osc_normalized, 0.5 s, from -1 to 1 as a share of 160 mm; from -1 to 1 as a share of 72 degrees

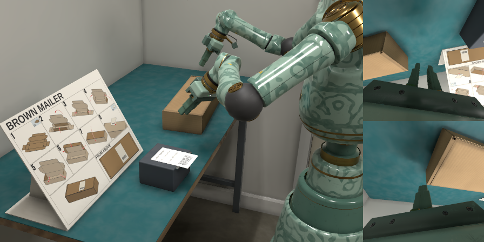R 584 -347 128, 44 17 -88, -48 87 -7, 0. L 504 146 125, 64 2 -77, 32 90 29, 19. Base. Camera 125 1339 688, 28 -86 -43, -95 -31 1

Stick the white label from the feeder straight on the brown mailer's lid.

[0.078, -0.252, 0.104, -0.088, 0.023, 0.391, 1.00, -0.415, 0.689, 0.042, 0.284, -0.152, -0.387, 0.44, 0.000, 0.000, 0.000]
